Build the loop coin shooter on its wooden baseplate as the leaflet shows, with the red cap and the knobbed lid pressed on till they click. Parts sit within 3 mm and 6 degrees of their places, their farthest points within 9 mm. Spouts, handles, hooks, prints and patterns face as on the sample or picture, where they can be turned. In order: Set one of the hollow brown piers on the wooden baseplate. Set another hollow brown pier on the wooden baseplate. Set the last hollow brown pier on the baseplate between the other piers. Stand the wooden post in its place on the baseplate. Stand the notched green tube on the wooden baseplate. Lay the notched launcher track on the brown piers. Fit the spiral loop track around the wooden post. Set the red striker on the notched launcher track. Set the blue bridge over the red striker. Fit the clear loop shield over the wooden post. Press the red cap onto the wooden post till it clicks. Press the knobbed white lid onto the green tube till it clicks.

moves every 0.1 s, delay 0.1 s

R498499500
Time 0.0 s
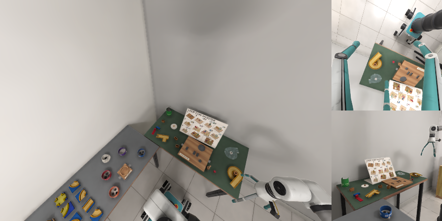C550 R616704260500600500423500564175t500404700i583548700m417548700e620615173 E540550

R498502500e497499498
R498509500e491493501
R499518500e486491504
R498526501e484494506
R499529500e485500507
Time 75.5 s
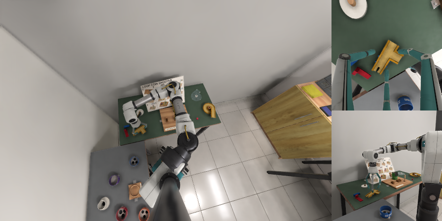C564 R436751323500600501559501419080t500453700i540523699m459523700e511663367 E452564

hold
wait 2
R500499498
hold
R500499497
hold
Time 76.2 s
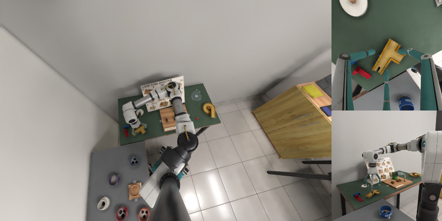C564 R436752322499600501559501420080t500453700i540523699m459523700e511663367 E452564

hold
hold
Rt500511500i510506500m490506500
hold
hold
hold
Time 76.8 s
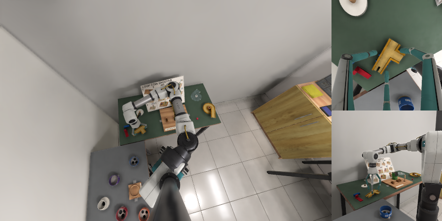C564 R436752322499600501559501420087t500463700i549528699m451528700e511663367 E452564

hold
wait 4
R500506498
R500513499500499499500
R501517499
R500515499
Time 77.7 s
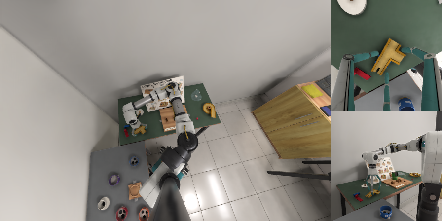C564 R436755322500600500560500420088t500464700i550529699m450529700e510665367 E452564

R501510499
hold
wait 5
R499498499
hold
hold
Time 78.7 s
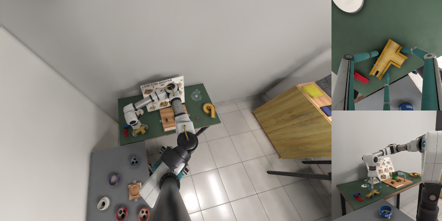C564 R436758322500600500560500420088t500464700i550529699m450529700e510667367 E452564

R500499499
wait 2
Rt500506500i493496500m507496500
hold
Rt500506500m507496500
Rt500504500
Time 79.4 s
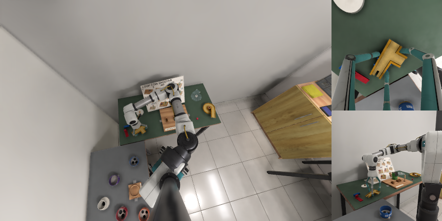C564 R436758322500600500560500420075t500471700i544525699m456525700e510667367 E452564

Rt500504500i498499501
Rt500506499i497498500m504498499
Rt500508498i495497500m505497499
Ri494496499m505496499
Rm505495500
Ri494495500m505494500
hold
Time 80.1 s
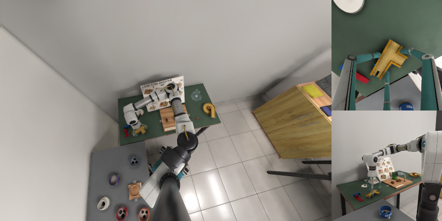C564 R436758322500600500560500420073t500473699i543526700m456526699e510667367 E452564

hold
R501493499
R504486500500501500500
R517480504500503500500
R532479509500505500500
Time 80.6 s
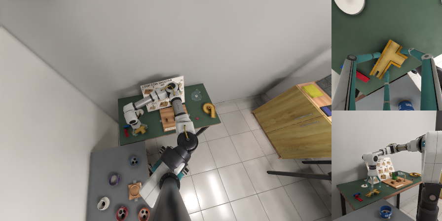C564 R438754323500600500559500419072t500473699i543526700m456525699e513665367 E452564

R548482514500507500500
R557485517500509500500e568488503
R562487519500510500500e575488498
R564488519500510500500e579489492
R565488519500510499500e581491486
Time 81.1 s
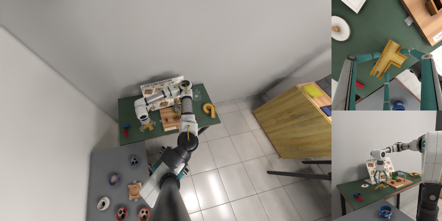C564 R461748331499600500548501412072t500473699i543526700m456525699e541660368 E452564

R564488519500510499500e581493479
R564488519500510499500e581493472
R564489519500510499500e581491466
R564489519500510500500
R562490519500510500500
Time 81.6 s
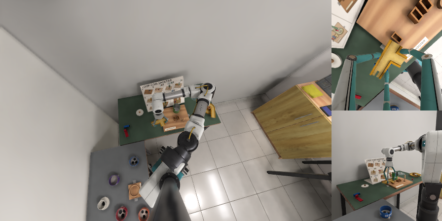C564 R489744340500600500534500406072t500473699i543526700m456525699e575656355 E452564

R559493518500510499500
R553498516501509499500
R539505511501506499500
R525510507501504499500
R512509503
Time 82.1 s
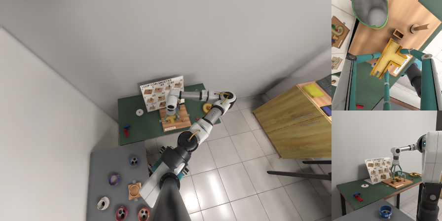C564 R509744347500600501523501403072t500473699i543526700m456525699e596655338 E452564

R504505501
hold
hold
hold
R499502499499500499500
R499505499498500499500
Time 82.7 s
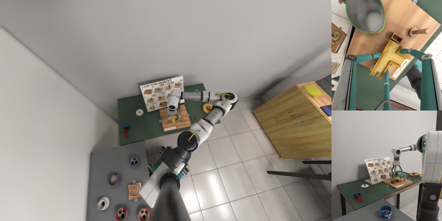C564 R510746347500600501523501403072t500473699i543526700m456525699e596655338 E452564

R499507499
R500508499
R500507498
R500507498
R500507499
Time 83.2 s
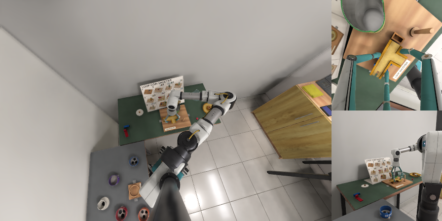C564 R510749347501600499523499403072t500473699i543526700m456525700e595655340 E452564

R500507499
hold
R500502499
hold
hold
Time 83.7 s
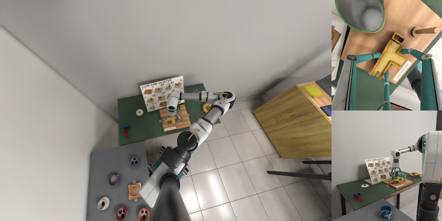C564 R510751347501600499523499403072t500473699i543526700m456525699e594655340 E452564

Rt500495500i508504500m492504500
hold
Rt500495500i508504500m492504500
Rt500494500
Ri501500500m500501500
Rt500497500i499499500m501500500
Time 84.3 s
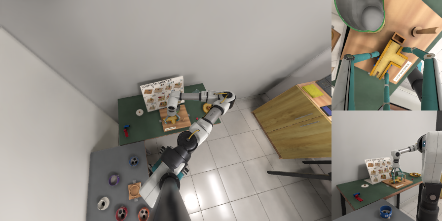C564 R510752347501600499523499403090t500465699i551530700m448530700e594655340 E452564

hold
Rm501499500
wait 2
R500490499
R501480499
R506468499500503500500
R512462498500507499500
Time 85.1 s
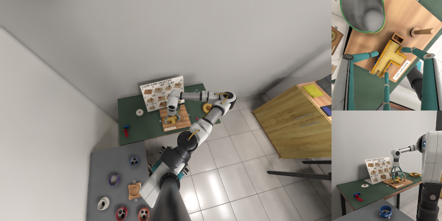C564 R511746347501600499522499402089t500464699i550529700m449529700e596655338 E452564

R524464499500513499500
R535470499500518500500e533500457
R542480500501522500500e537501449
R545488499501523500500
R545494501500524499500
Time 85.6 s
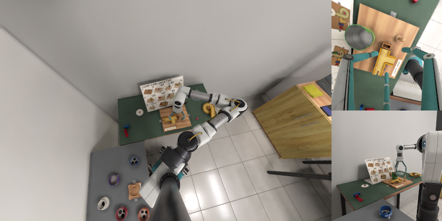C564 R525735348501600499496499400089t500464699i550529700m449529700e608654321 E452564

R544496504500524499500
R544497506500524499500e520499455
R543497508501524499500e517499458
R543498510501524499500e514501461
R542498512501524500500e510500465
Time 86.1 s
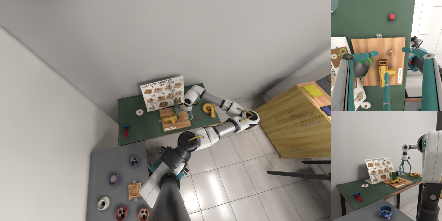C564 R544734351501600499460500408089t500464699i550529700m449529700e617654302 E452564

R541498514501524500500e508501470
R541498515501523500500e506500474
R540498515500523499500e505500480
R540498515500524499500e504500483
R540498516501524499500e503501485
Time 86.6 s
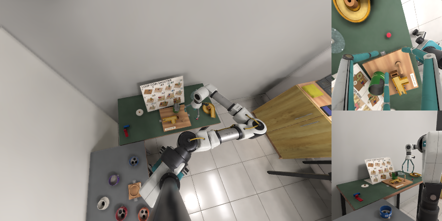C564 R562734358501600499430500428089t500464699i550529700m449529700e620653291 E452564

R539498517501524500500e502501488
R540499517501524500500e501501492
R539498518501524500500e501501494
R540499518501524499500e500502498
R539500518500523499500e500503501
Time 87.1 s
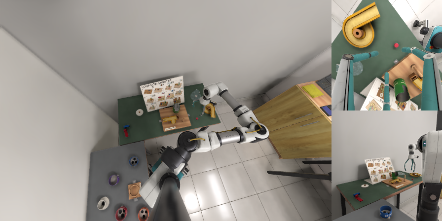C564 R580733366500600500409500458089t500464699i550529700m449529700e620654286 E452564

R539502518500523499500
R539503518501523500500
R540506517501524500500
R539509517501524500500e499506507
R537514517500523499500e498510512
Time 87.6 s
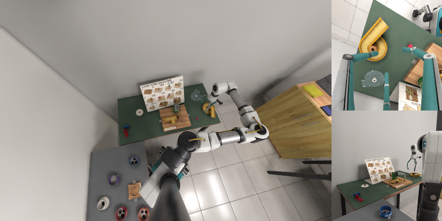C564 R599736375500600499400500496089t500464699i550529700m449529700e620654287 E452564

R533519516500520499500
R524522511500514499500
R514521506501509499500
R505514502
R501506500
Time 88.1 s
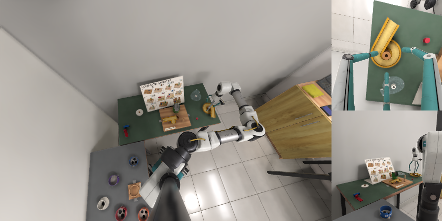C564 R607745378500600499401500513089t500464699i550529700m449529700e620658290 E452564

R499501499
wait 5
R498499500
hold
hold
Rt500479501i483490499m517491500
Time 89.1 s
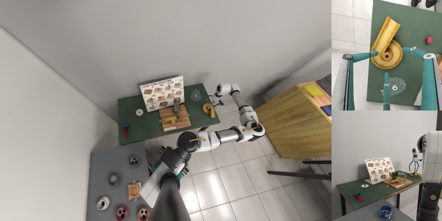C564 R607745378501600500401501513089t500464699i550529700m449529700e620658290 E452564

hold
Rt500479501i484491500m516491500
Rt500481499i488493500m513492500
Rt500484499
hold
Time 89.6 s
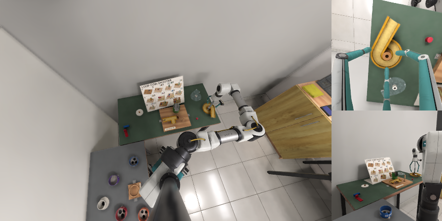C564 R607745378501600500401501514076t500430700i527516700m473516700e620658290 E452564

hold
Rt500499500
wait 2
R498506499
R498513499
R498517499500500501500
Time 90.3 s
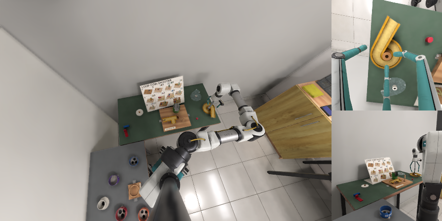C564 R607747378501600500401501513076t500426700i526515699m475515700e620658290 E452564

R499515500
R499509500
Re499506504
hold
hold
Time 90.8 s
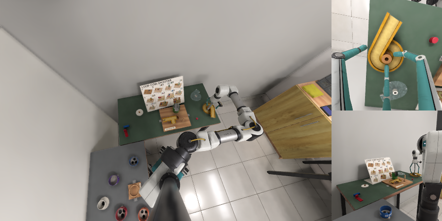C564 R607752379500600500401500513076t500426700i526515699m475514700e619661291 E452564

hold
Rt500508500i495497500m505497500
hold
Rt500507500m505497500
Rt500504500i495497500m506497500
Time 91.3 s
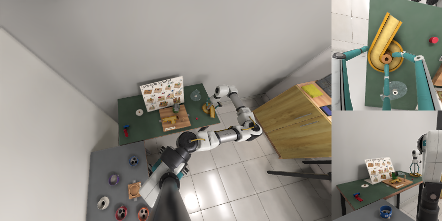C564 R607753379500600500401500514063t500434700i521512699m480512700e619661291 E452564

Rt500503500i495497500m505497500
Rt500503500i495497500m506497500
Rt500505500i495497500m507496499
Rt500507500i494497499m508495498
Rt500508500i493496498m509495497
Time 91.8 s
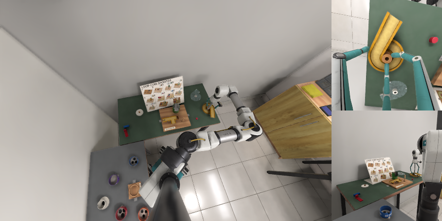C564 R607752379500600500401500513059t500436699i519511701m481511701e619661291 E452564

Rt500508500i491495497
Rt500509500
Rt500508501m508494498
hold
R499499499
